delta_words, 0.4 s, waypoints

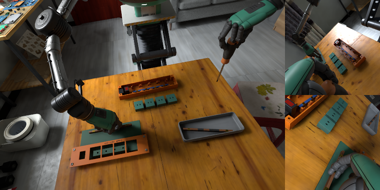R -202 527 281, -23 97 -5, 96 24 14, 46, tips 15 17 124, 24 77 125, 6 77 125, -10 40 66, -21 39 59. L 276 309 458, -3 100 -4, 100 3 1, 24, tips 14 -27 124, 23 -65 125, 6 -67 126, -10 -43 56, -21 -38 54. Base. Camera 1237, -8 77 64, 99 10 0

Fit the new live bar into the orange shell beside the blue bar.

R up 7 tipaway 0 open 1t500500501i499501500m501501500r500500500l500501499 L right 0 close 15t503473491i498512496m499515494r500500500l501500500 B500500500
